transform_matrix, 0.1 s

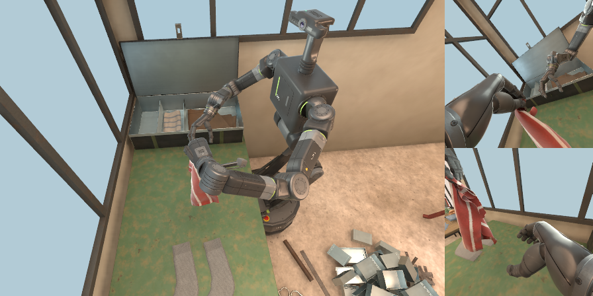R 478 53 1076, 5 75 -66, 97 11 21, 68, tips 15 5 124, 21 88 125, 4 88 125, -13 89 122, -27 88 109. L 517 265 1259, 7 -53 -85, -13 84 -53, 0, tips 16 -43 126, 23 -55 127, 4 -51 127, -12 -47 122, -27 -49 109. Base. Camera 569 808 1933, -15 -62 -77, -97 24 0
right matrix: -0.227 0.972 0.055 0.478 0.650 0.109 0.752 0.053 0.725 0.206 -0.657 1.076; gripper: 0.068; thumb: 0.015 0.005 0.124; index: 0.021 0.088 0.125; middle: 0.004 0.088 0.125; ring: -0.013 0.089 0.122; little: -0.027 0.088 0.109
left matrix: -0.989 -0.127 0.073 0.517 -0.147 0.838 -0.526 0.265 0.006 -0.531 -0.847 1.259; gripper: 0.000; thumb: 0.016 -0.043 0.126; index: 0.023 -0.055 0.127; middle: 0.004 -0.051 0.127; ring: -0.012 -0.047 0.122; little: -0.027 -0.049 0.109
base: 0.000 0.000 0.000

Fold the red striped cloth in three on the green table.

right matrix: -0.227 0.972 0.054 0.478 0.650 0.110 0.752 0.053 0.725 0.206 -0.657 1.076; thumb: 0.015 0.006 0.124
left matrix: -1.000 -0.017 0.003 0.514 -0.016 0.847 -0.532 0.266 0.007 -0.532 -0.847 1.262; gripper: 0.001; thumb: 0.021 -0.085 0.101; index: 0.018 -0.026 0.113; middle: 0.006 -0.036 0.119; ring: -0.012 -0.046 0.122
